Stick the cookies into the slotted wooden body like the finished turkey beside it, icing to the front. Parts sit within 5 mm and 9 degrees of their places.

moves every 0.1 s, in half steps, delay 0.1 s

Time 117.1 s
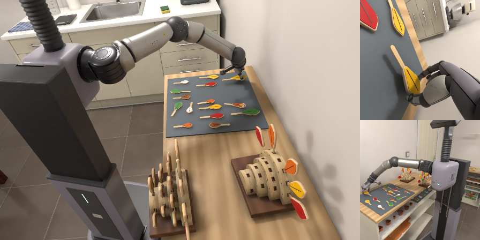C542 R559668507534594501496500600025t512514604i512565605m505538553r491536547e487585468

R488466434489486468500
R485474410485480454500
R483476391481476448500
R481476377480474445500
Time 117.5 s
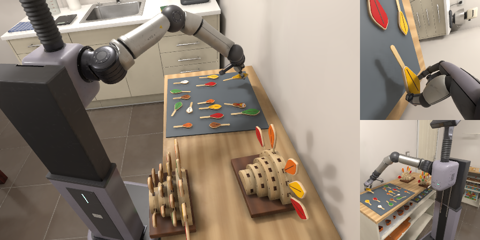C542 R559662496550586500490506599025t512514604i512565605m505538553r491536547e485573466

R479472368479474445500
R476470365480474445500
R475466362480476445500
R475466362481476448500
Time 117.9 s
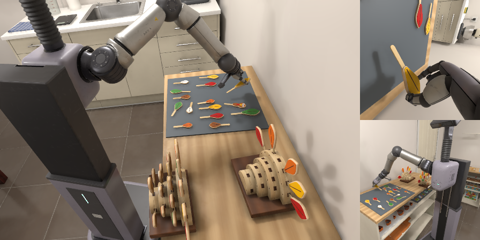C542 R556658476573568501480521596025t512514604i512565605m505538553r491536547e483564462

R477464363483478449500
R477464363482478451500
R476464365484478452500e523510471
R474464364484478452500e532518462
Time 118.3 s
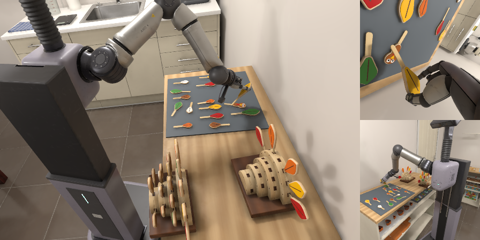C542 R553652454589545506476536590025t512514604i512565605m505538553r491536547e485564460

R474464364484478452500e539526453
R474464364482478451500e543536446
R476464365481476448500
R476466365482476446500
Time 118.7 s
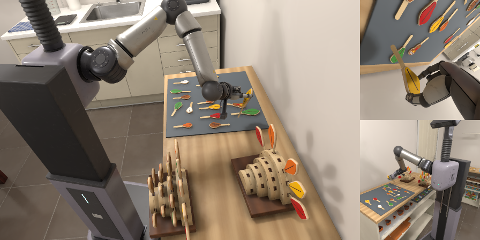C542 R550645432597521514477550583025t512514604i512565605m505538553r491536547e491569452

R478468366481474444500
R481472369480474441500
R487478379481476444500e535556386
R496486388484478452500e525552387
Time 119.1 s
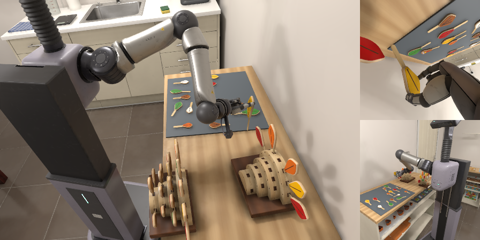C542 R547640411596493527483565574025t512514604i512565605m505538553r491536547e499579437

R509496406488484465500e515546398
R522506426493490479500
R530510450
R530512472
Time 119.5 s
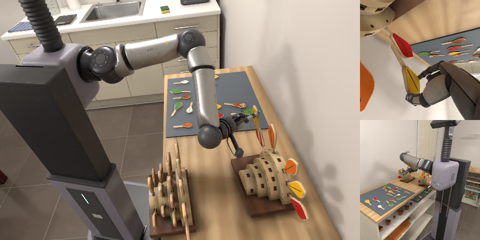C542 R549639396590477537490572569025t512514604i512565605m505538553r491536547e501586423

R522508487
R513504496
hold
hold
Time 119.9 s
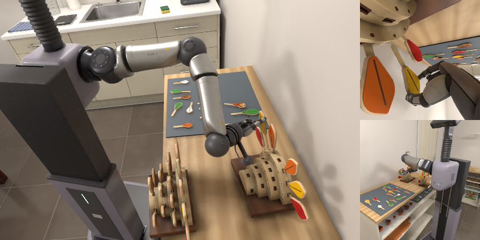C542 R552640393590477537491572568025t512514604i512565605m505538553r491536547e501588421

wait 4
R498500504
hold
hold
hold
R500500500
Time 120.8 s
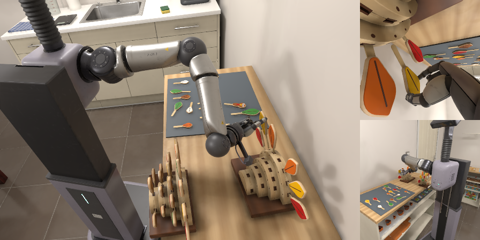C542 R552641393590477537491572568025t512514604i512565605m505538553r491536547e501588421

R499502497499500497500
R500506496
R499508493
hold
hold
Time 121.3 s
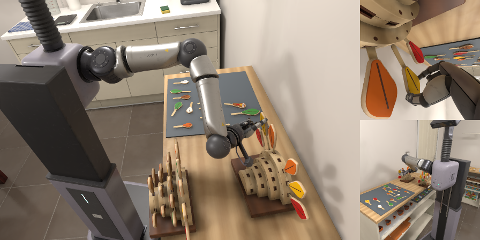C542 R553642392590476537491573568025t512514604i512565605m505538553r491536547e501589419

hold
hold
R499506493
R498514486
R500522478
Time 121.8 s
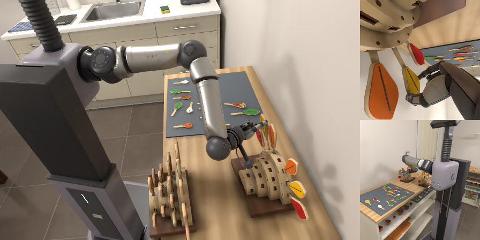C542 R553643391590476537491573568025t512514604i512565605m505538553r491536547e500590418

R501524476
R502518483
R501512489t500509499i501491499
Rt500503500i500497500
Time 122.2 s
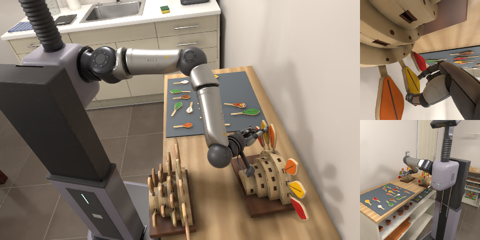C542 R553646388590476537491573568025t512514604i512565605m505538553r491536547e500593414

R497502501t500499500i500501500
Rt500498500i500502500
Rt500497500i500503500
R498498504t500497500i500503500
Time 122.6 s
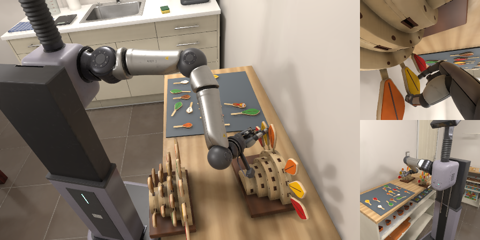C542 R553647388590476537491573568028t512512604i512567605m505538553r491536547e500593414

hold
Rm500499502r500499502
Rm500499506r500499504
R497496505m500498506r500499504
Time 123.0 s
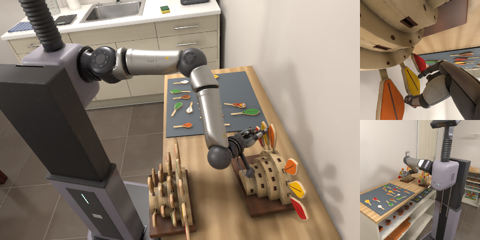C542 R553647388590476537491573568031t512509604i512569605m505537555r491535549e500593414

R494492508m500499506r500499505
R486488511m500500504r500499504
R476486512m500501503r500499504
R458486517
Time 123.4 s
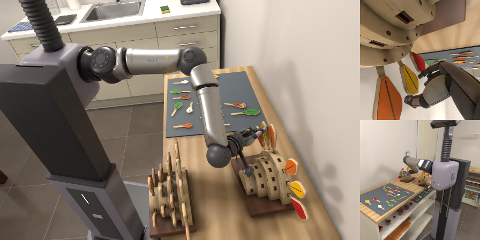C542 R552646389590476537491573568031t512509604i512570605m505536561r491534554e500592416

R448488523497500501500m500500501
R448492541483502503500
R458496557467506508500t500498500i500502500
R473500567449508512500
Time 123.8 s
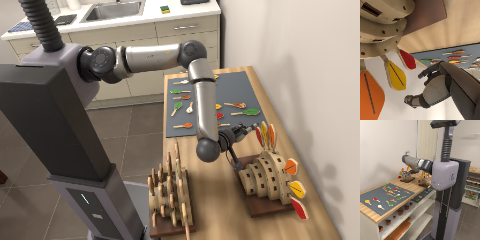C542 R544645394591480537491577563031t512509604i512570605m505536562r491533556e501587423

R484502568441510515500e484438617
R493504568434508516500e473442625
R497504568433506518500e461448631
R503504571430502519500
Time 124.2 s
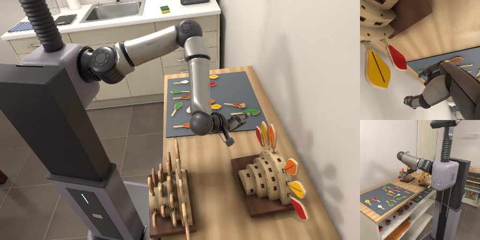C542 R543646405593501536486593534034t512508604i512571605m505536562r491533556e497578442

R508504573430500519500
R511506577432496520500
R512508578432494520500
R516510580432490520500
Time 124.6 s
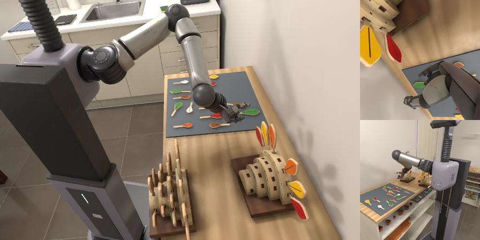C542 R544648417591524532476597497034t512508604i512571605m505536562r491533556e487575465

R519510579434486520500
R522510581436484521500
R524510581436480521500
R526512582436478521500
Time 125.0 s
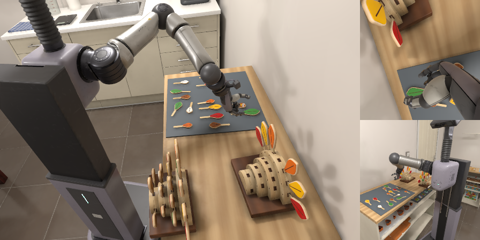C542 R548651429585546527466585460034t512508604i512571605m505536562r491533556e474580480

R527512581437474522500
R528512579439472523500
R527512576442470527500
R528512574444468528500
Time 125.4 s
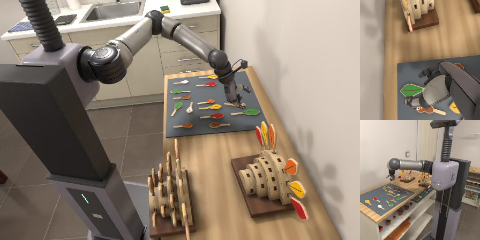C542 R552653442573565521465562429034t512508604i512571605m505536562r491533556e466589488

R525512571445466529500
R525514566448462528500
R525512562450460529500
R523512556453458530500
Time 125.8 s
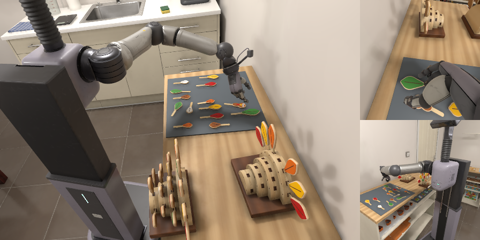C542 R556656453558580512474532409034t512508604i512571605m505536562r491533556e464600489

R523512552457456532500
R520512546462458530500
R518512540468462529500
R512514533476472521500
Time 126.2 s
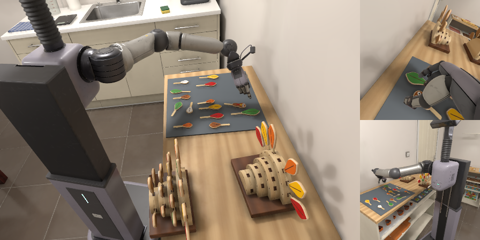C542 R559659461541591504493508401034t512508604i512571605m505536562r491533556e467605486

R510514525483480516500
R505510516491488509500
R503506508
hold
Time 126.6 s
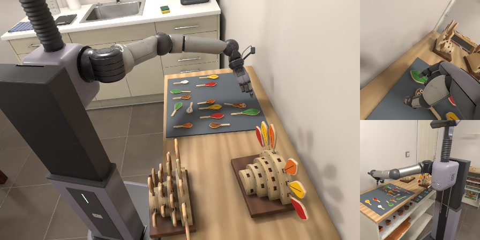C542 R561661464534594501502500400034t512508604i512571605m505536562r491533556e470608484

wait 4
R499496497
hold
hold
B495499500
B483496500
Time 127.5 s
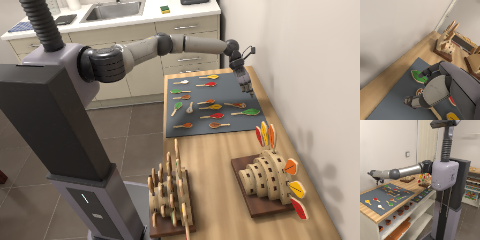C542 R561661464534594501502500400034t512508604i512571605m505536562r491533556e470607484

B469492500
B459490500
B460490500
R496498498 B472493499
